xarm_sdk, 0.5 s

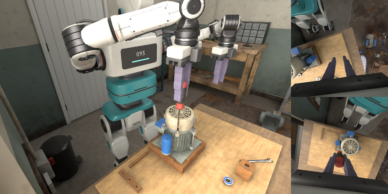R 481 -59 336, 0 0 -100, -28 96 0, 29. L 400 289 270, 0 0 -100, 0 100 0, 30. Base. Camera 808 -420 597, -73 49 -49, 57 82 -2
right.set_servo_cartesian([480.7, -58.8, 335.9, -179.9, -0.1, -163.8])
right.set_gripper_position(190)
left.set_servo_cartesian([400.0, 288.7, 270.0, 179.9, -0.1, 179.7])
left.set_gripper_position(197)
base.move(0.0, 0.0, 0.0)

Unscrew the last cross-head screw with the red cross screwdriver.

right.set_servo_cartesian([481.1, -57.7, 337.3, -179.9, -0.1, -223.3])
right.set_gripper_position(2)
left.set_servo_cartesian([399.7, 288.6, 269.7, 179.9, -0.1, 179.8])
